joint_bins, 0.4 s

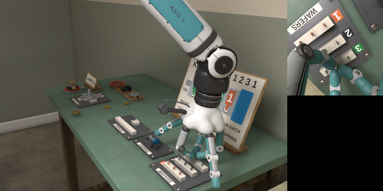R joints 25 72 63 3 52 -20, 636 -257 32, -10 9 -99, 99 -12 -11, 7, tips 0 -11 133, 113 -37 129, 7 9 133, -7 9 133, -113 -37 129. Torso joints 807. Base. Camera 173 -657 426, 57 74 -36, 80 -61 0

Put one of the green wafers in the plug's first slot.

121 109 158 129 116 120 10 128 128 128 128 128 128 128 128 128 128 128 128 128 128 128 128 128 128 128
